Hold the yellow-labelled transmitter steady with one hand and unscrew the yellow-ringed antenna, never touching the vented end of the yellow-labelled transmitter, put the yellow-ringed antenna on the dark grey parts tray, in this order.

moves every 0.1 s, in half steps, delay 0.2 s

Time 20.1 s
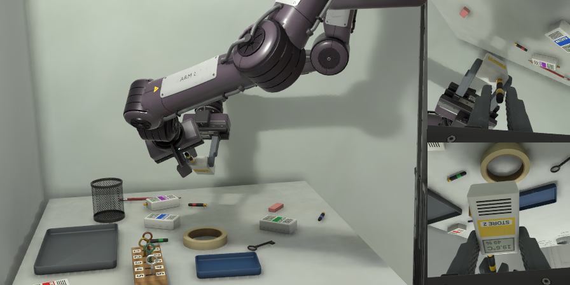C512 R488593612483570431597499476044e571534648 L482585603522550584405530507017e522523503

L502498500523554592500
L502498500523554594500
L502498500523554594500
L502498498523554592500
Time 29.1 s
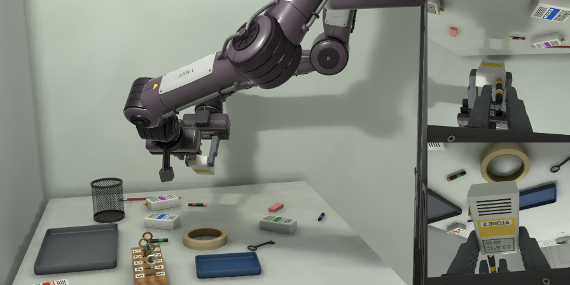C512 R488593612483570430597499476044e571534648 L482585603522550584405492530017e520520500

L502498498523554592500
L502498500523554592500
L502498500525554591500
L502498498525556591500
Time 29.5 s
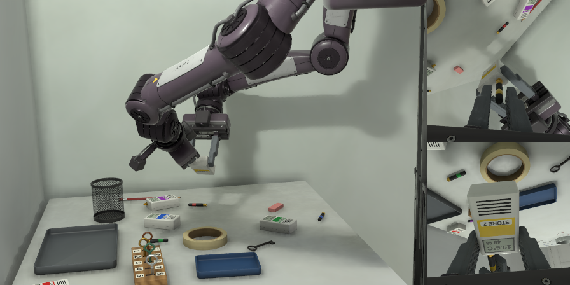C512 R488593612483570430597499476044e571534648 L482585603522550584452431554017e515516497

L502498498523554594500
L502498500523554594500
L504498499523554592500
L502498500523554592500
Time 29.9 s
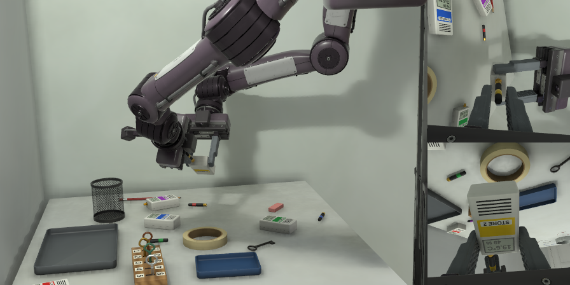C512 R488593612483570430597499476044e571534648 L482585603521550584531415543017e511511495

L502500498523554592500
L502498500523554592500
L504498499523554592500
L502498498521548580500
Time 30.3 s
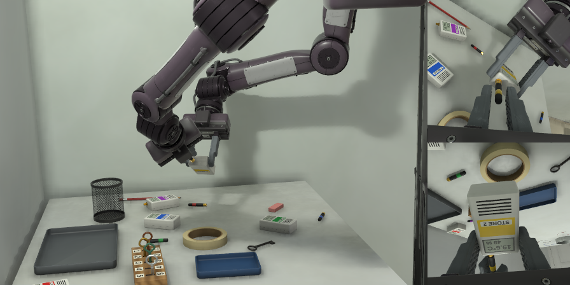C512 R488593612483570430597499476044e571534648 L482585603521550584590456504017e507505495

L502498498512528545500
L502500500504508514500
L502498500500500502500
L502498500500498500483
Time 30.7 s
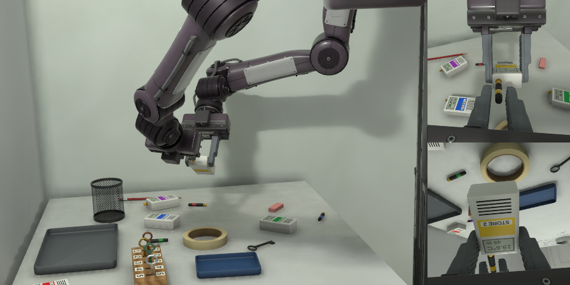C512 R488593612483570430597499476044e571534648 L482585603522549584595510470017e503501495

L502498500
hold
hold
hold
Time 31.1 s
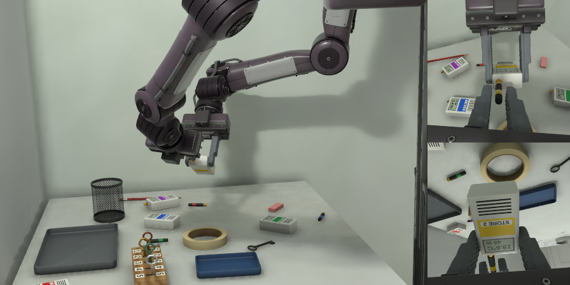C512 R488593612483570430597499476044e571534648 L482585603521549584595511470010e503501495

hold
L502498498496494488500
L502498498487474453500
L502500500481454422500
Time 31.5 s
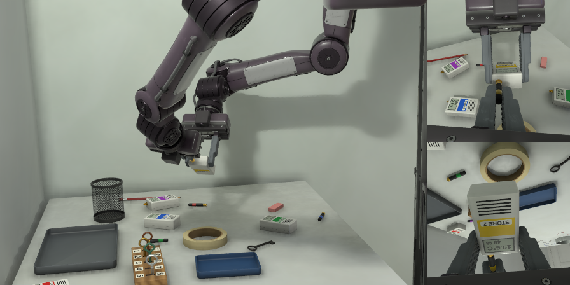C512 R488593612483570430597499476044e571534648 L482585603521549584595509471007e503501495

L504500499477446410500
L504498497477446408500
L504498497477446408500
L504500499477446408500
